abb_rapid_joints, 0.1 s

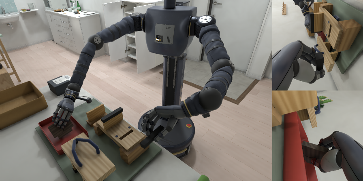R joints 82 21 -146 41 -83 -37 172, 813 -231 69, 80 1 -60, 38 76 53, 6, tips 15 36 124, 23 58 125, 4 58 125, -13 57 121, -27 56 109. L joints 66 30 -39 46 -79 67 51, 762 236 190, 77 -22 -60, 28 96 0, 16, tips 15 -31 125, 21 -62 125, 4 -62 125, -12 -74 122, -28 -75 109. Torso joints 686. Base. Camera 1143 418 661, -70 -44 -55, -50 86 -5
T_ROB_R: MoveAbsJ [82.4,21.0,-145.7,40.6,-82.8,-36.9,172.4], vmax, fine, tool0;
T_ROB_R: g_MoveTo 6.5;
T_ROB_R: Set_thumb [15.2,36.4,124.2];
T_ROB_R: Set_index [22.9,58.1,125.2];
T_ROB_R: Set_middle [4.4,57.8,124.7];
T_ROB_R: Set_ring [-12.8,57.4,121.3];
T_ROB_R: Set_little [-27.4,55.6,109.3];
T_ROB_L: MoveAbsJ [65.9,29.8,-39.4,46.0,-78.9,67.1,50.6], vmax, fine, tool0;
T_ROB_L: g_MoveTo 15.8;
T_ROB_L: Set_thumb [15.4,-31.0,124.8];
T_ROB_L: Set_index [21.2,-61.6,125.3];
T_ROB_L: Set_middle [4.0,-62.0,125.3];
T_ROB_L: Set_ring [-12.4,-73.5,121.7];
T_ROB_L: Set_little [-27.6,-75.3,109.4];
Set_torso [686.3];
Set_base [0.0,0.0,0.0];

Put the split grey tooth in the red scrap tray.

T_ROB_R: MoveAbsJ [82.3,21.1,-145.8,40.4,-83.0,-37.0,172.8], vmax, fine, tool0;
T_ROB_R: g_MoveTo 6.2;
T_ROB_R: Set_thumb [15.2,35.4,124.2];
T_ROB_R: Set_index [22.9,59.1,125.2];
T_ROB_R: Set_middle [4.4,58.8,124.7];
T_ROB_R: Set_ring [-12.8,58.4,121.3];
T_ROB_R: Set_little [-27.4,57.6,109.3];
T_ROB_L: g_MoveTo 0.7;
T_ROB_L: Set_thumb [15.1,-35.1,124.1];
T_ROB_L: Set_index [21.0,-59.1,124.6];
T_ROB_L: Set_middle [4.1,-60.3,124.5];
T_ROB_L: Set_ring [-12.5,-73.4,121.7];
T_ROB_L: Set_little [-27.5,-75.1,109.4];
Set_base [0.1,0.0,0.0];
